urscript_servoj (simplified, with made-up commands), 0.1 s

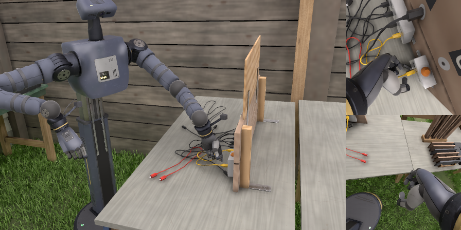R joints -32 84 17 125 76 -55 48, 386 -328 192, -26 33 -90, 95 -8 -31, 13, tips 18 27 106, 17 67 108, 6 43 74, -10 40 66, -21 39 60. L joints 56 10 -57 48 28 -78 166, 715 159 71, 63 -25 -74, 38 -73 57, 14, tips 17 -26 107, 17 -67 108, 6 -44 73, -10 -40 63, -21 -40 56. Torso joints 784. Base. Camera 1512 -835 828, -69 62 -38, 68 73 -5
right: servoj([-0.5576, 1.4747, 0.2901, 2.1881, 1.3201, -0.9648, 0.8385])
right: rq_move(219)
right: set_thumb([0.018, 0.027, 0.106])
right: set_index([0.017, 0.067, 0.108])
right: set_middle([0.006, 0.043, 0.074])
right: set_ring([-0.010, 0.040, 0.066])
right: set_little([-0.021, 0.039, 0.060])
left: servoj([0.9792, 0.1663, -0.9898, 0.8329, 0.4874, -1.3682, 2.8930])
left: rq_move(218)
left: set_thumb([0.017, -0.026, 0.107])
left: set_index([0.017, -0.067, 0.108])
left: set_middle([0.006, -0.044, 0.073])
left: set_ring([-0.010, -0.040, 0.063])
left: set_little([-0.021, -0.040, 0.056])
set_torso([0.784])
set_base([0.000, 0.000, 0.0000])

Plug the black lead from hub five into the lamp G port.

right: servoj([-0.5574, 1.4715, 0.2938, 2.1879, 1.3207, -0.9696, 0.8361])
right: rq_move(220)
right: set_middle([0.006, 0.044, 0.074])
right: set_ring([-0.010, 0.041, 0.066])
left: servoj([0.9400, 0.2333, -0.9841, 1.0697, 0.4668, -1.5242, 2.8956])
left: set_index([0.017, -0.068, 0.107])
left: set_middle([0.006, -0.043, 0.074])
left: set_ring([-0.010, -0.040, 0.064])
left: set_little([-0.021, -0.038, 0.058])
